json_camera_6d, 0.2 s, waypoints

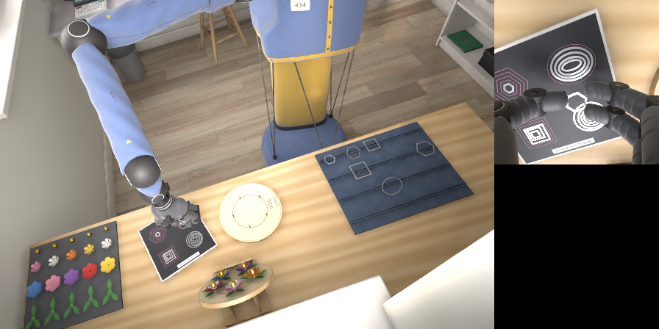R -227 205 1119, 15 51 85, 97 -22 -4, 18, tips 0 -21 158, 15 18 159, -15 20 161. Base. Camera 1848, -13 -52 -84
{"arm": {"position": [-0.227, 0.205, 1.119], "rotation": [-0.168, -0.834, 0.526, 0.975, -0.221, -0.038], "gripper": 0.018, "thumb": [0.000, -0.021, 0.158], "index": [0.015, 0.018, 0.159], "middle": [-0.015, 0.020, 0.161]}, "base": [0.000, 0.000, 0.000]}

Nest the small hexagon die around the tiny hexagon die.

{"arm": {"position": [-0.278, 0.219, 1.124], "rotation": [-0.125, -0.842, 0.525, 0.982, -0.180, -0.056], "gripper": 0.015, "thumb": [0.000, -0.020, 0.157], "index": [0.015, 0.019, 0.159], "middle": [-0.015, 0.017, 0.160]}, "base": [0.000, 0.000, 0.000]}
